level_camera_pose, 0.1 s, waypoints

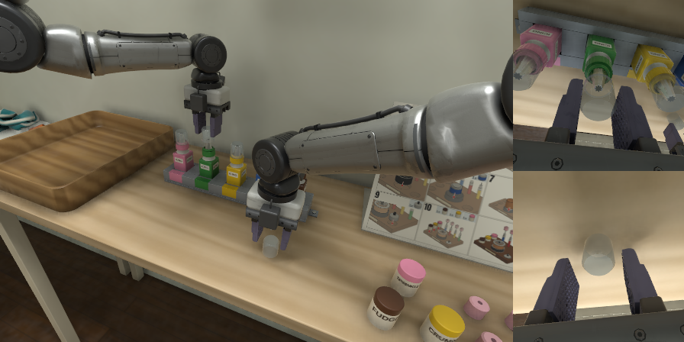R 52 373 389, 0 100 0, 94 0 -33, 45. L -105 257 627, 0 100 0, 93 0 -36, 31. Base. Camera 422, 3 51 86, 100 -6 0
R513593347500600500594500467045 L474564407500600500593500464031 B500500500

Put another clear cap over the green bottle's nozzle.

R513598348 L474570407499600500593500464029 B500500499
